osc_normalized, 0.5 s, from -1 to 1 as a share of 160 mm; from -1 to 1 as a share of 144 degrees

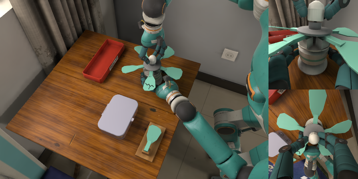R 478 -171 767, 1 1 -100, -75 -66 -1, 25, tips 0 -21 146, 12 20 147, -12 22 147. L 474 -169 678, 54 -83 -13, -84 -55 0, 69, tips 0 44 145, 12 -42 146, -12 -42 147. Base. Camera 460 446 1451, 9 -56 -82, -99 -9 -4

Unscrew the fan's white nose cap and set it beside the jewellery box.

[-0.006, -0.007, 0.004, 0.004, 0.003, -0.424, 0.47, 0.000, -0.024, 0.001, 0.000, 0.013, 0.000, 0.000, 0.010, 0.001, 0.000, 0.000, 0.000, 0.000, 0.000, 0.000, 0.15, 0.000, 0.000, 0.000, 0.000, 0.000, 0.000, 0.000, 0.000, 0.000, 0.000, 0.000, 0.000]
